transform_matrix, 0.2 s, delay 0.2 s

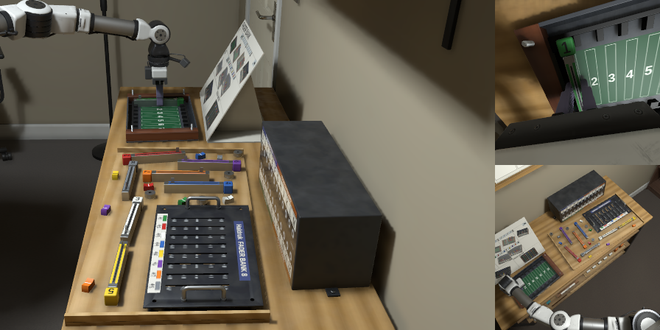R 756 461 825, 0 0 -100, 18 -98 0, 15. Base. Camera 1013 -1263 1462, 2 89 -45, 100 0 5
matrix: 0.984 0.180 -0.001 0.756 0.180 -0.984 -0.001 0.461 -0.001 0.001 -1.000 0.825; gripper: 0.015
base: 0.000 0.000 0.000

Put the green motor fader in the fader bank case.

matrix: 0.984 0.180 0.000 0.756 0.180 -0.984 -0.001 0.461 0.000 0.001 -1.000 0.824; gripper: 0.030
